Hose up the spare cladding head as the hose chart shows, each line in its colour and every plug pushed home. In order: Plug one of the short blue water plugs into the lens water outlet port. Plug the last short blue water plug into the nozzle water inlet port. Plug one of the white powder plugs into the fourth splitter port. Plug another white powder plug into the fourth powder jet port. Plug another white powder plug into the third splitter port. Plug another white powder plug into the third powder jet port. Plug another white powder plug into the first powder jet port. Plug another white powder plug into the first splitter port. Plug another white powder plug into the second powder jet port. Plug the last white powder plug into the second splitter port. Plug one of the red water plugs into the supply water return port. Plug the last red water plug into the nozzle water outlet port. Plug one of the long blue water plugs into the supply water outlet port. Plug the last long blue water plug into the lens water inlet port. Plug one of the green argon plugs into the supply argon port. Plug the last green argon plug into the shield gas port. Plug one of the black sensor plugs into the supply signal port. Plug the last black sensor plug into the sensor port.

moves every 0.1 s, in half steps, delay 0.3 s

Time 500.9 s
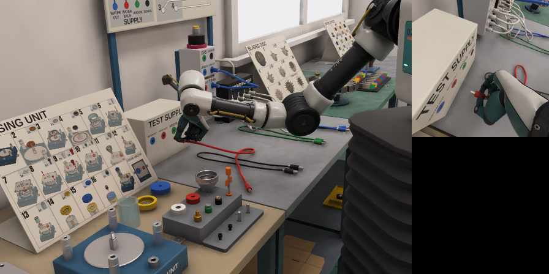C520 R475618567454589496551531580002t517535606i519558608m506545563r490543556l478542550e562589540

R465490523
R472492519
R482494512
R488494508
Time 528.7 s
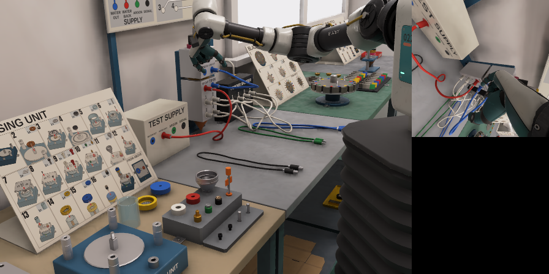C520 R504567609554577534423530556050t515503624i515591625m507544574r490540566l479539560e574547579

B464479459
B465479459
B467480461
B471483466
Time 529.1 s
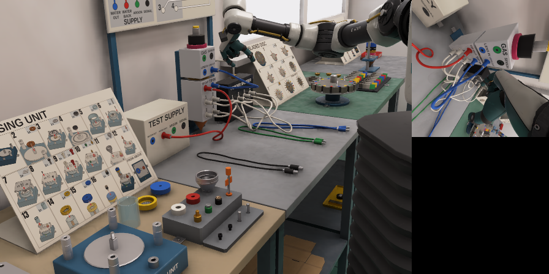C520 R532567632557577528429530564050t515503624i515591625m507544574r490540566l479539560e598546593

B477486472
B484490481
B492495490
hold
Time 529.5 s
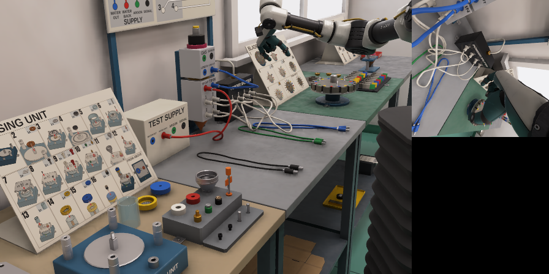C520 R566567652560578521436530571050t515503624i515591625m507544574r490540566l479539560e626547605

hold
hold
hold
hold
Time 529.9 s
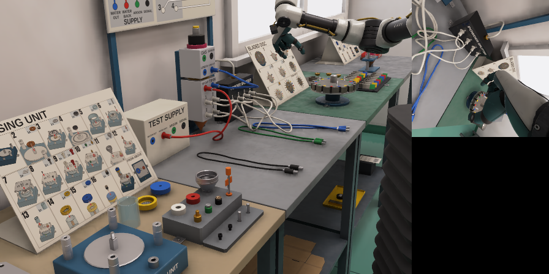C520 R577567657560578519439529574050t515503624i515591625m507544574r490540566l479539560e635547608

hold
hold
hold
R506510494488492493500
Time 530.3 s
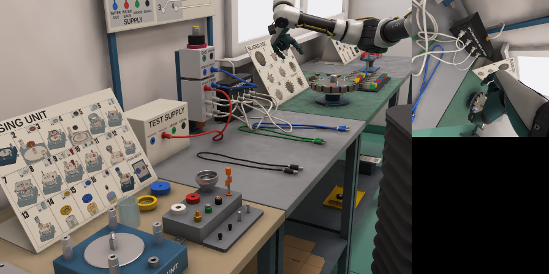C520 R576567657561577519439530574050t515503624i515591625m507544574r490540566l479539560e635547608

R511524491476482485500
R515536487465470480500
R518542483457462478500
R524540482455460480500
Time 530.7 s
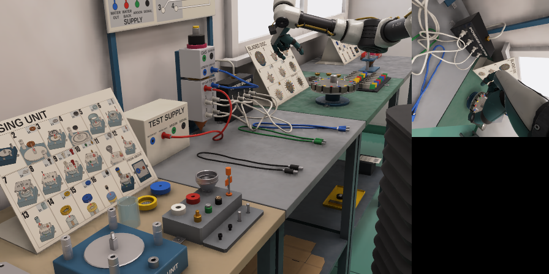C520 R576568656562577517438533571050t515503624i515591625m507544574r490540566l479539560e635547608

R525540481454456482500
R528536481457454486500
R530534480456454488500
R533532478456454491500
